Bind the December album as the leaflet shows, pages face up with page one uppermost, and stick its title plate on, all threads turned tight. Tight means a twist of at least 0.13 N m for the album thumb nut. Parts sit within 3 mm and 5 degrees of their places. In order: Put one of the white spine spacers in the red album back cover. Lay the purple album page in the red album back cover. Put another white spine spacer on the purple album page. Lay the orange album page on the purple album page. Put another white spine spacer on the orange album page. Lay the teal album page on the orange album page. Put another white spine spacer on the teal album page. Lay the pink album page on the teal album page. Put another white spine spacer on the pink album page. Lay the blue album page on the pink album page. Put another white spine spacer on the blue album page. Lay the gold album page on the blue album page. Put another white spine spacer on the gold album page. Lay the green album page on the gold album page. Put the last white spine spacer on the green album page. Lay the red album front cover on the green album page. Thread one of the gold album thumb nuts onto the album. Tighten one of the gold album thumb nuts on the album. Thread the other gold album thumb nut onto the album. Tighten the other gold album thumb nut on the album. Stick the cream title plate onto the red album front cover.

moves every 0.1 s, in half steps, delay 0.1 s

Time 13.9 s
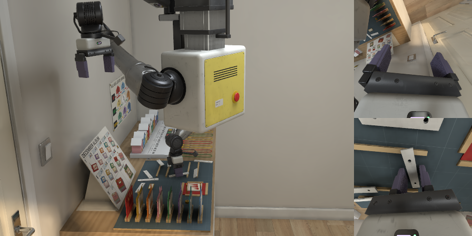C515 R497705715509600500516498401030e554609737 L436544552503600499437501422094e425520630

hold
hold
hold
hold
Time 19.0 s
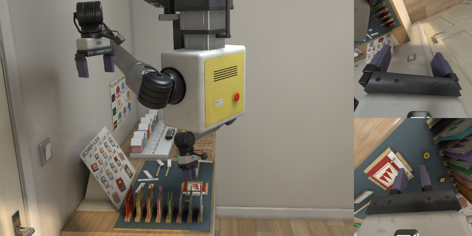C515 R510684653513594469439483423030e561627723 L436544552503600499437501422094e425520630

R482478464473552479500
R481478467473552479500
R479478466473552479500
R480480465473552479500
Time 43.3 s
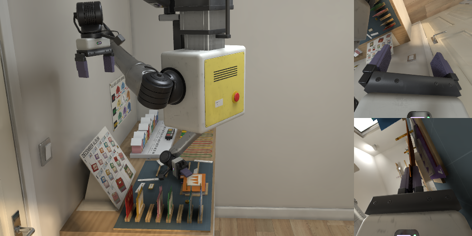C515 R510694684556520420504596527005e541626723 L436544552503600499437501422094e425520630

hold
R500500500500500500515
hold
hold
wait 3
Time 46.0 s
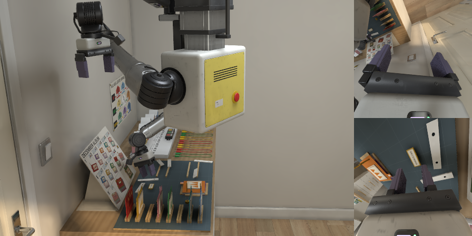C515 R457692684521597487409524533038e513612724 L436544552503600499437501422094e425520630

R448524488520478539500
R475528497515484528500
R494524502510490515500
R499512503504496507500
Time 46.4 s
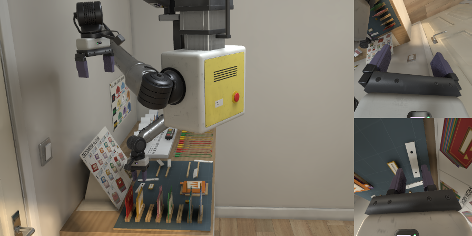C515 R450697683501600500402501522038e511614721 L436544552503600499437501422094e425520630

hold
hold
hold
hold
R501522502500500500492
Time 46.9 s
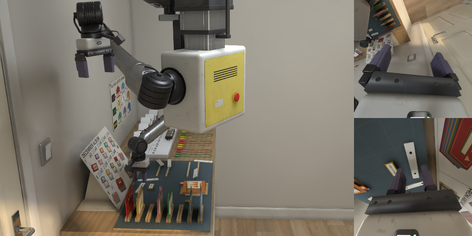C515 R450697683500600500402500522038e512614721 L436544552503600499437501422094e425520630

R501540502e495514484
R502546499
R497534499
R498522501
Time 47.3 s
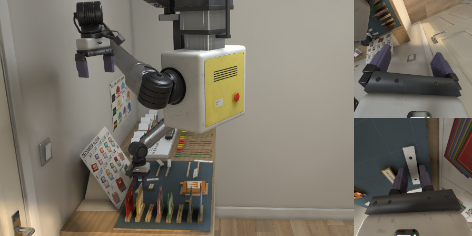C515 R450705683500600500402500522030e511617718 L436544552503600499437501422094e425520630

R500510500
hold
hold
R500500500500500500470
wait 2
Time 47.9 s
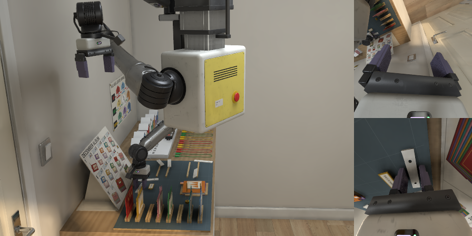C515 R450706683500600500402500522030e511618717 L436544552503600499437501422094e425520630

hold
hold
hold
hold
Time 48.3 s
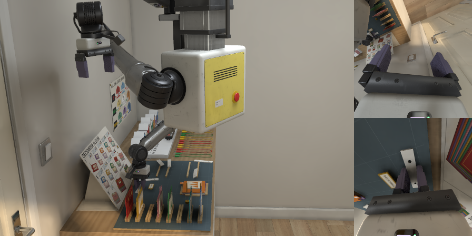C515 R450706683500600500402500522019e511618717 L436544552503600499437501422094e425520630

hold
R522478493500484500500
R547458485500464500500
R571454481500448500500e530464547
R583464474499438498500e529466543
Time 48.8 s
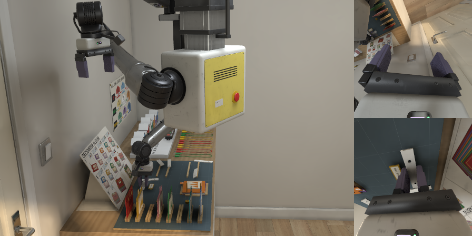C515 R458700681500600500400500500020e515614723 L436544552503600499437501422094e425520630

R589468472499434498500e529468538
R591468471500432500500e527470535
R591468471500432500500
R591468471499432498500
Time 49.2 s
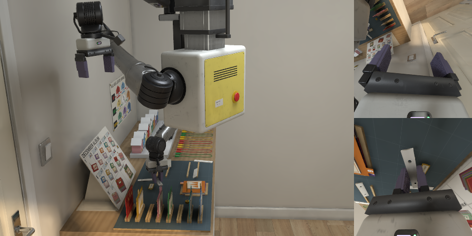C515 R476693675499600500411499454019e521607731 L436544552503600499437501422094e425520630

R591472471501432497500
R589478472502432499500e511478517
R592486470500434500500e521494511
R592492470499434498500e538512507
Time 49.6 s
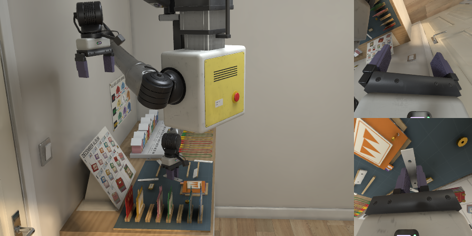C515 R494688669499600500443500418019e525604735 L436544552503600499437501422094e425520630

R592504470499434498500e555532501
R583510471500438500500e566542496
R564512478500454500500e561538492
R544510487500468500500e547528492
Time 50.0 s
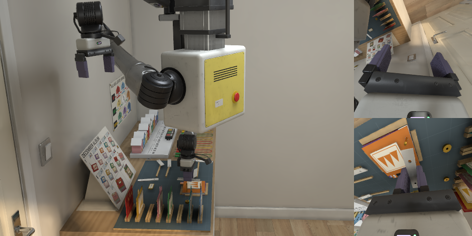C515 R512689663500600500482500402019e537611734 L436544551503600499437501422094e425520630

R520508494500484500500e526516496
hold
hold
hold
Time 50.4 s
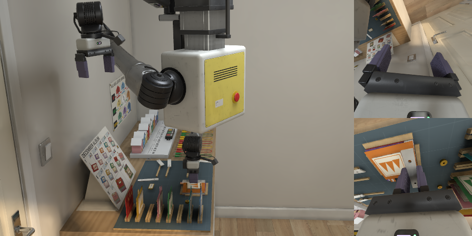C515 R514690662500600500489500401019e540613733 L436544552503600499437501422094e425520630

R498504501
R497506502
R498508501
R500508500
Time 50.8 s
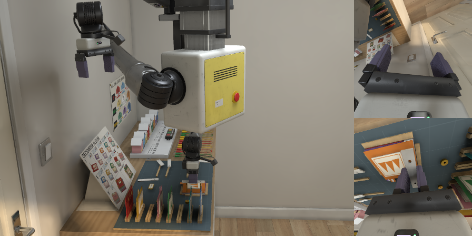C515 R514691663500600500488500401019e540613733 L436544552503600499437501422094e425520630

R499510498
R499512498
R500524500501500502500
R500540500
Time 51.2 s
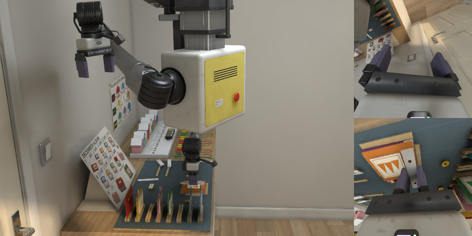C515 R514694663500600500488500401019e540615732 L436544552503600499437501422094e425520630

R502546499
R500542500
R500526500
R500510500
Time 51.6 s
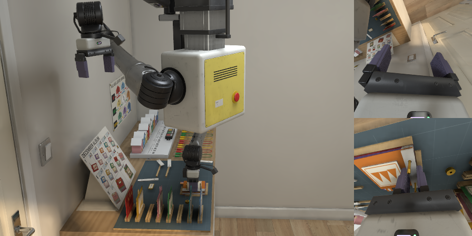C515 R514703662499600500488500401019e541618730 L436544551503600499437501422094e425520630

hold
hold
R500500500500500500510
R500500500500500500506
hold
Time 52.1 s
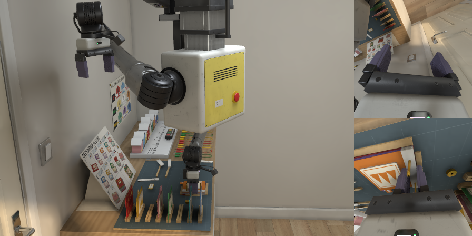C515 R514703663499600500488500401019e541618730 L436544552503600499437501422094e425520630

hold
hold
hold
R498484501e492490505
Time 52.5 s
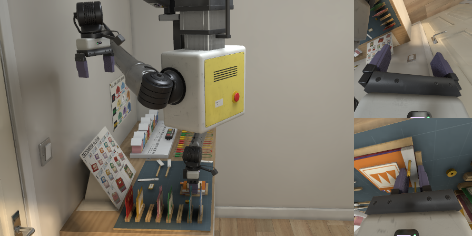C515 R514703663499600500488500401025e541618730 L436544552503600499437501422094e425520630

R498460501
R498438494495508496500
R502428485489522490500
R501438476481536486505e509482514
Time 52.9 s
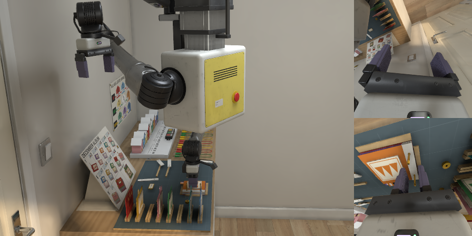C515 R514692661502600497482497402025e541614733 L436544552503600499437501422094e425520630

R500458469477544482500
R499474465474550478500
R502480461473552477500
R500480462473552479500
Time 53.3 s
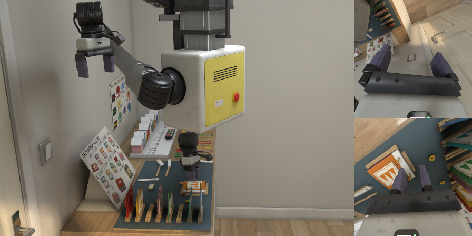C515 R514685654512597477449486415030e544614733 L436544551503600499437501422094e425520630

R498480463473550479500
R498480463473550479500
R496480464473552479500e529506498
R496478464473552479500
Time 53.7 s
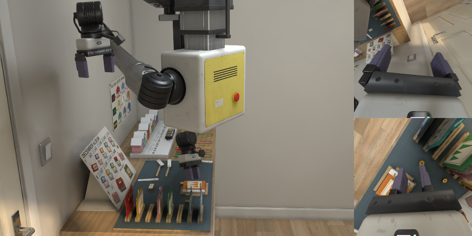C515 R514681647513588454420482443030e551616733 L436544551503600499437501422094e425520630

R495478465473550479500
R495480465473550479500
R496484467473550479500
R495494470473550479500
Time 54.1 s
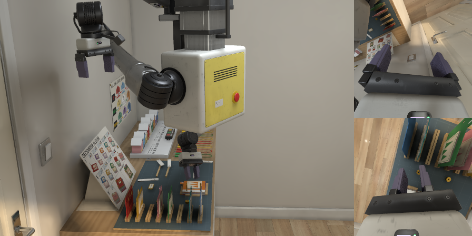C515 R512676640505576435403488479030e559618731 L436544552503600499437501422094e425520630

R494506475476548480500
R494512480480540484500
R497510488486528490500
R498508494491516494500
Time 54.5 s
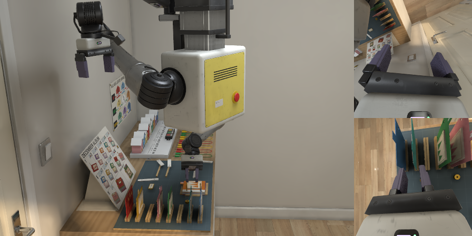C515 R511678635493566425400499508030e566621728 L436544551503600499437501422094e425520630

hold
hold
hold
R499510487
R496522472500500500492e485520484
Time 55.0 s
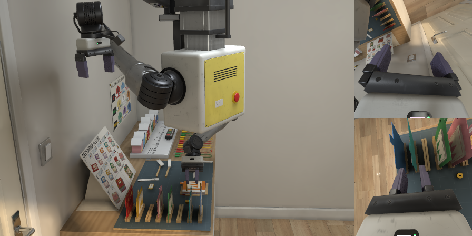C515 R511678635492564424401500511030e566622727 L436544552503600499437501422094e425520630

R497534457e480532472
R496536455e482536468
R497532462e488532470
R497524473e491522478
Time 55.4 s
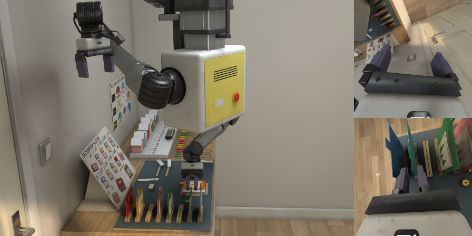C515 R510685627492564424401500511022e563629721 L436544551503600499437501422094e425520630

R499512487
hold
hold
R500500500500500500478
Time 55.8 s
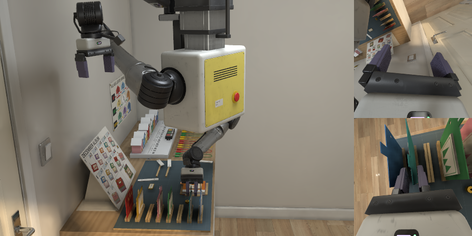C515 R510687624492564424401500511022e562630719 L436544552503600499437501422094e425520630

hold
hold
hold
hold
R500500500
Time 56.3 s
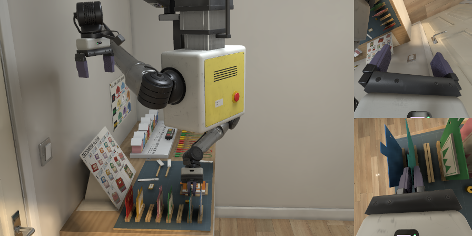C515 R510687624492564424401500511006e562631719 L436544552503600499437501422094e425520630

hold
hold
R502474511
R504448528
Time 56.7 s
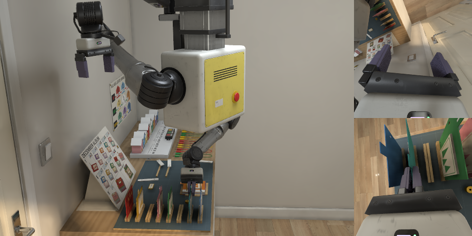C515 R510686624492564424401500511005e562630720 L436544551503600499437501422094e425520630

R508434566
R510432595
R512434616
R511440618498500494500
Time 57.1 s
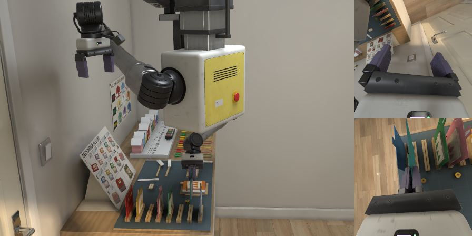C515 R512672642492565424401500511005e570615732 L436544552503600499437501422094e425520630

R508460606500504474500
R505482591502506454500e496446531
R499502569500508441500
R496512554502508435500
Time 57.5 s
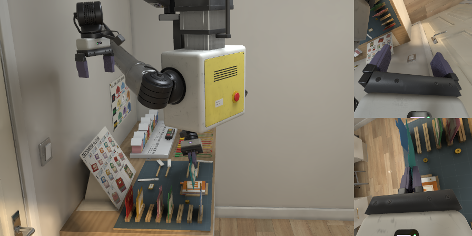C515 R513667661507565424405527515005e571603739 L436544552503600499437501422094e425520630

R497518540502508435500
R497518540503508437500
R498518542503510437500
R497516540503510437500
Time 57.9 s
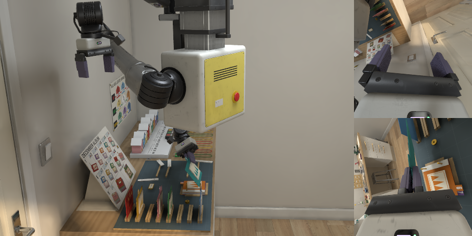C515 R513671670530557424428566521005e562605739 L436544552503600499437501422094e425520630

R496516538502508435500
R495516541502508435500
R495514541503508437500
R495514541503508437500
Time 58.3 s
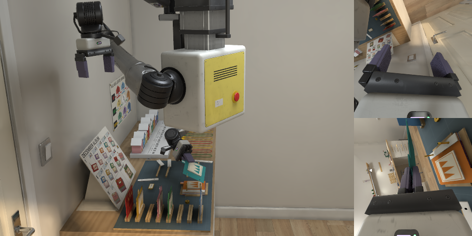C515 R512674678548539422467591525005e552608738 L436544552503600499437501422094e425520630

R495522536502508440500
R494534532502506447500
R497542518501504468500e461526480
R500542507501502487500
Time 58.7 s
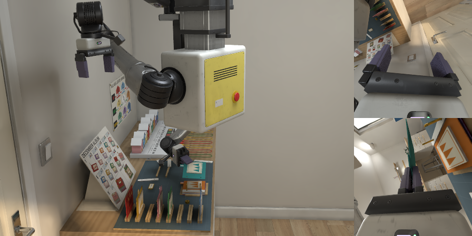C515 R511680684556521420502596527005e543613734 L436544552503600499437501422094e425520630

R501528502
hold
hold
R500500500
